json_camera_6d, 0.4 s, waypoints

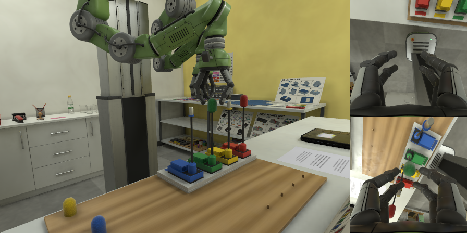R 123 -53 630, 4 99 17, -89 -4 45, 40, tips 18 -26 146, 18 30 146, -18 17 146, -18 -17 147. L 127 -95 928, 3 99 17, -72 14 -68, 49, tips 18 33 147, 18 -32 147, -18 -32 147, -18 32 147. Base. Camera 1057, -3 -99 -17
{"right": {"position": [0.123, -0.053, 0.630], "rotation": [-0.450, 0.163, -0.878, -0.892, -0.043, 0.449], "gripper": 0.040, "thumb": [0.018, -0.026, 0.146], "index": [0.018, 0.030, 0.146], "middle": [-0.018, 0.017, 0.146], "ring": [-0.018, -0.017, 0.147]}, "left": {"position": [0.127, -0.095, 0.928], "rotation": [0.695, 0.096, -0.712, -0.718, 0.140, -0.682], "gripper": 0.049, "thumb": [0.018, 0.033, 0.147], "index": [0.018, -0.032, 0.147], "middle": [-0.018, -0.032, 0.147], "ring": [-0.018, 0.032, 0.147]}, "base": [0.000, 0.000, 0.000]}

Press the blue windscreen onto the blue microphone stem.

{"right": {"position": [0.114, -0.072, 0.612], "rotation": [-0.447, 0.160, -0.880, -0.894, -0.047, 0.446], "gripper": 0.050, "thumb": [0.018, -0.032, 0.147], "index": [0.018, 0.034, 0.147], "middle": [-0.018, 0.031, 0.147], "ring": [-0.018, -0.032, 0.147]}, "left": {"position": [0.127, -0.095, 0.928], "rotation": [0.695, 0.096, -0.712, -0.718, 0.139, -0.682], "gripper": 0.050, "thumb": [0.018, 0.033, 0.147], "index": [0.018, -0.033, 0.147], "middle": [-0.018, -0.033, 0.147], "ring": [-0.018, 0.033, 0.147]}, "base": [0.000, 0.000, 0.000]}
